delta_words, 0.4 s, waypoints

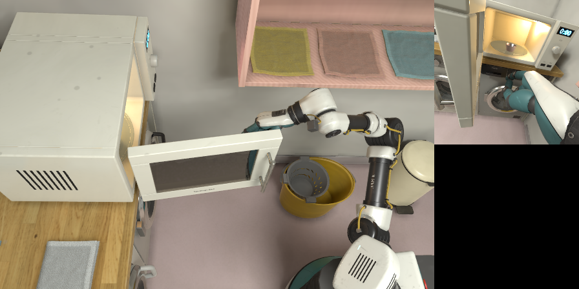R 165 926 557, -30 88 -37, -94 -22 26, 0, tips 33 78 94, 29 110 122, 6 40 64, -10 38 59, -22 37 55. Camera 1933, 4 86 51, 100 -5 0

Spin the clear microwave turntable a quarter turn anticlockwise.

R left 102 down 7 away 15 tipnear 8 cw 3 tipleft 12t500500500i500500500m500500499r500500500l500500501
